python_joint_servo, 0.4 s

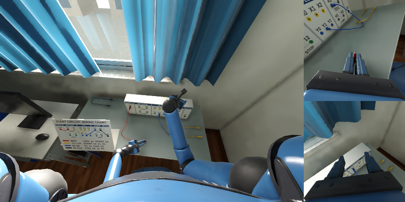R joints -17 6 122 -43 -90 -138, 551 -228 366, 64 -52 -57, -64 -77 -1, 60. L joints 0 -18 81 75 -51 47, 370 48 48, 47 -75 -47, -86 -26 -43, 11. Torso joints 801. Base. Camera 105 -4 940, 61 -3 -79, -5 -100 0
right.servo_j([-0.305, 0.098, 2.135, -0.757, -1.567, -2.412])
right.gripper.move(0.060)
left.servo_j([0.002, -0.322, 1.421, 1.307, -0.896, 0.820])
left.gripper.move(0.011)
torso.move(0.801)
base.move(0.000, 0.000, 0.000)

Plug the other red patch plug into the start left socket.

left.servo_j([-0.130, -0.360, 1.427, 1.579, -0.525, 0.747])
left.gripper.move(0.000)
